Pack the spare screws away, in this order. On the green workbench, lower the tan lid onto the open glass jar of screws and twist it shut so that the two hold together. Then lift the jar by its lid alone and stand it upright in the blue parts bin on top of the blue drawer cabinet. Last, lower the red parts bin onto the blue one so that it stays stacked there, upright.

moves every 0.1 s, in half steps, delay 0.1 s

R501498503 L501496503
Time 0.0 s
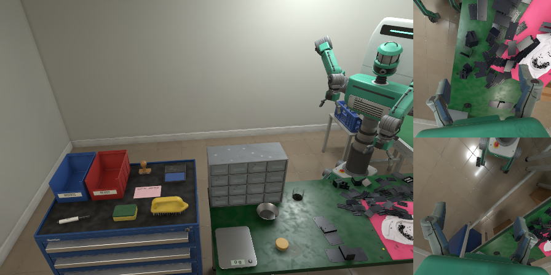C532 R698720673500600500556500417116e700631751 L719732551500600500556500417116e780643599

R501494503 L501492503
R501486503e497490496 L501484503e495494497
R502472501e496478495 L501472503e495480497
R502462501e496466495 L501460503e495468497
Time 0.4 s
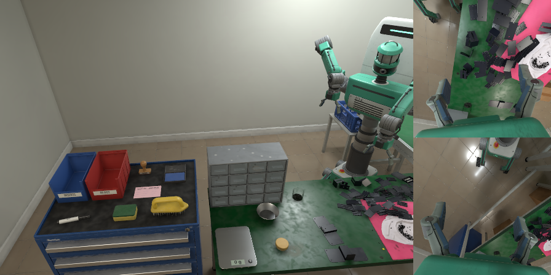C532 R698717673500600500556500417116e700628751 L719729551500600500556500417116e780641599

R501454503e497460498 L501452503e497464498
R501444503e500456500 L502442501e498460499
R503446504e498458499 L502446501e497460498
R503450504e497458498 L503450504e495462497
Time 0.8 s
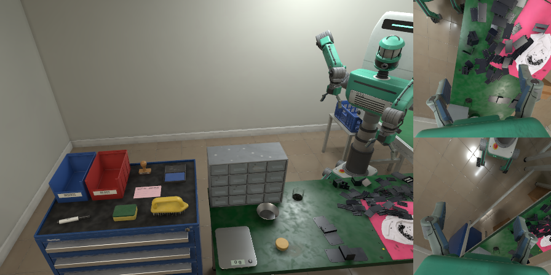C532 R698706673500600500556500417116e700619751 L719719550500600500556500417116e781631600

R501454503e496460495 L501456503e495464497
R500454500e497460496 L501454503e495464497
R502458501e496462495 L501458503e496466495
R501458503e496462495 L503456504e496464495
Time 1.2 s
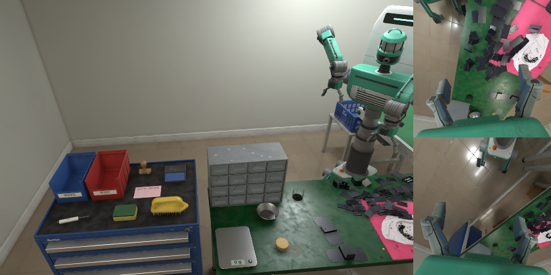C532 R698697673500600500556500417116e700610751 L719710551500600500556500417116e781622600

R501456503e496460495 L503454504e495464497
R501454503e497460496 L501452503e495462497
R503456504e496460495 L501454503e495464497
R503458504e496460495 L502458501e494464494
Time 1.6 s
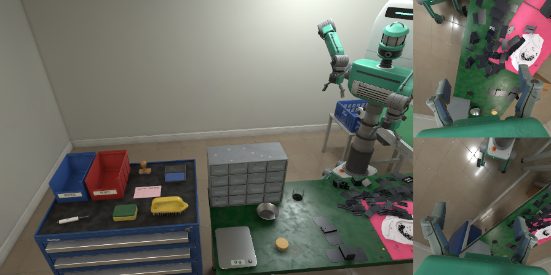C532 R698688673500600500556500417116e700601751 L719701551500600500556500417116e781613600

R501454503e496460495 L502454501e495464497
R501456503e496460495 L501456503e495464497
R502454501e496460495 L501452503e495462497
R501458503e497460494 L503456504e493464496
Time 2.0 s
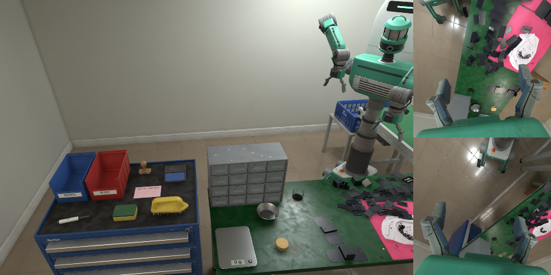C532 R698679673500600500556500417116e700592751 L719692551500600500556500417116e781604600

R501466503e495462493 L501464503e494466494
R501478503e493474492 L501478503e492478493
hold
R501496503
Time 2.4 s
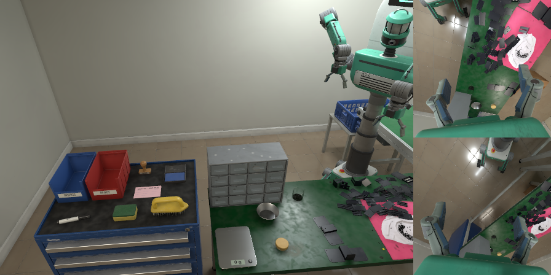C532 R698675673500600500556500417116e699586750 L719687550500600500556500417116e780598599

hold
hold
hold
hold
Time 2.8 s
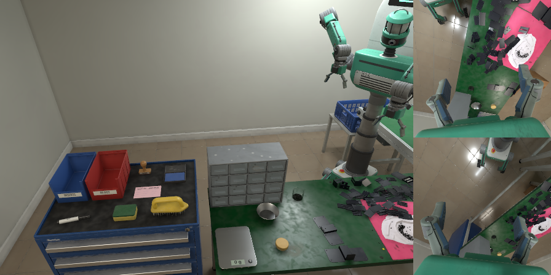C532 R698675673500600500556500417116e700586751 L719687551500600500556500417116e780598599

B505501497
B512501493
B520502489
B528503484
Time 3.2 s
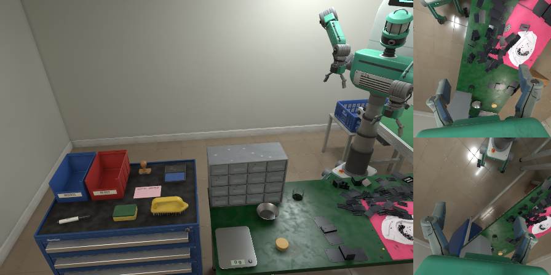C532 R694674672500600500555500416116e697586749 L713687549500600500555500416116e775598597

B537504479
B544505475
B550505472
B556505469
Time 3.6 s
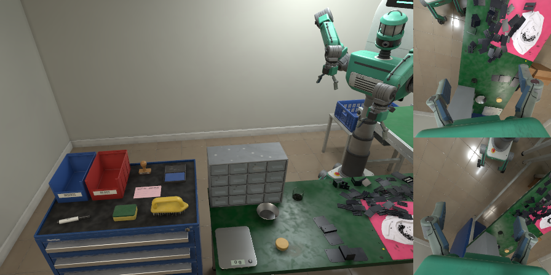C532 R678675667500600500549500413116e687586745 L688687544500600500549500413116e754598587

B561505466
B565506463
B569506461
B571506459
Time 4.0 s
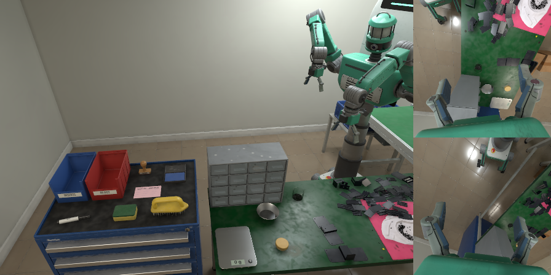C532 R654675663500600500539500408116e670586739 L650687539500600500539500408116e720598575

B573506459
B573507459
B572507459
B571506459
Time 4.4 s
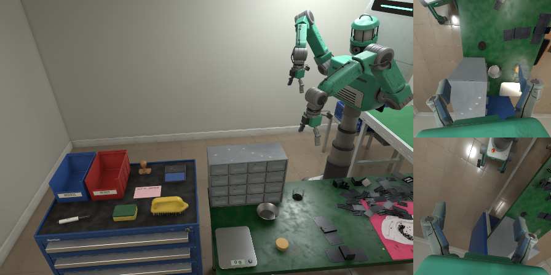C532 R625675661500600500528500404116e651586735 L607687538500600500528500404116e680598566

B569506461
B565506463
B560505466
B555505469
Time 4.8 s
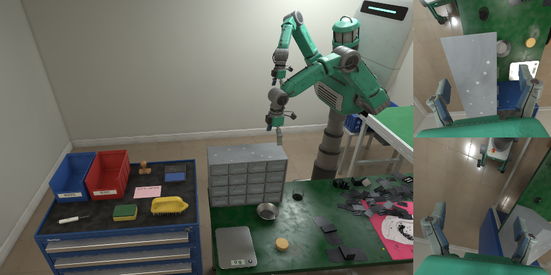C532 R599675662500600500517500401116e634586733 L567687542500600500517500401116e644598562

B550505472
B543504475
B536504479
B528503484
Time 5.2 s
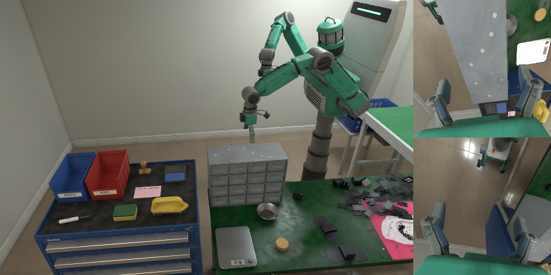C532 R582675665500600500510500400116e622586733 L541687548501600500510500400116e619598561

B521502488
B512501493
hold
hold
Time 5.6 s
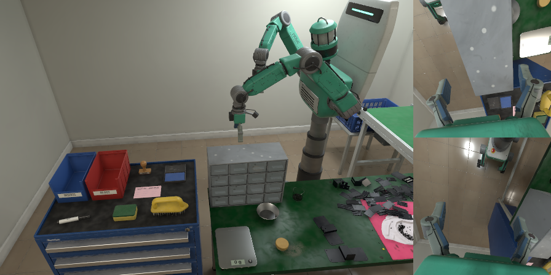C532 R576675666500600500507500400116e618586733 L533687550500600500507500400116e611598562

hold
hold
hold
hold
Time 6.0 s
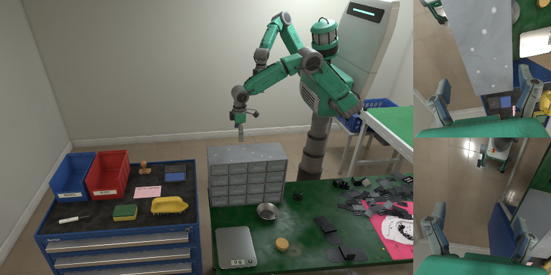C532 R577675666500600500507500400116e618586733 L534687550500600500507500400116e611598561

L503496502
hold
hold
hold
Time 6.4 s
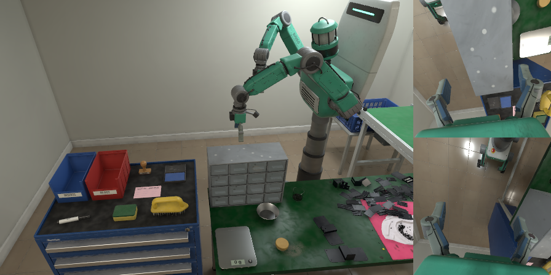C532 R577675666500600500507500400116e618586733 L534687550500600500507500400116e612598561

L508502490500496500470
L515508476500492500500
L525518455500484500500
L534526434500478500500
L541534418500472500500
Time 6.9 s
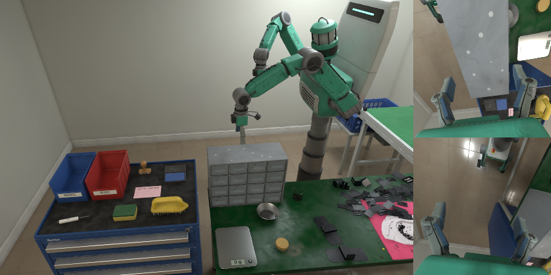C532 R577675666500600500507500400116e618586733 L537690543500600500516500401086e613598557

L543538410499470502500
L544538408499470502500
L546538409500468500500
L545542411498468499500
